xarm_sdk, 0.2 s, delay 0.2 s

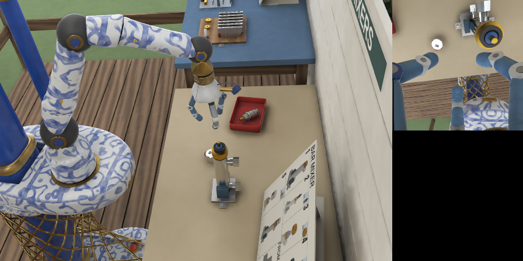R 481 176 285, 4 1 -100, -48 -87 -3, 57, tips 0 -37 146, 31 18 146, -31 18 146. Base. Camera 800 -829 1227, -26 68 -68, 96 25 -11
arm.set_servo_cartesian([481.5, 175.9, 285.1, -178.3, -1.9, -29.0])
arm.set_gripper_position(340)
arm.move_thumb(0.0, -37.0, 146.2)
arm.move_index(31.5, 17.9, 146.3)
arm.move_middle(-31.2, 18.0, 145.9)
base.move(0.0, 0.0, 0.0)

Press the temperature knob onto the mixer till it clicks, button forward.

arm.set_servo_cartesian([443.7, 248.2, 234.7, -179.4, -1.5, 3.9])
arm.set_gripper_position(361)
arm.move_thumb(0.0, -37.9, 146.2)
arm.move_index(33.6, 19.4, 146.3)
arm.move_middle(-32.7, 18.6, 145.9)
base.move(0.1, 0.1, 0.0)
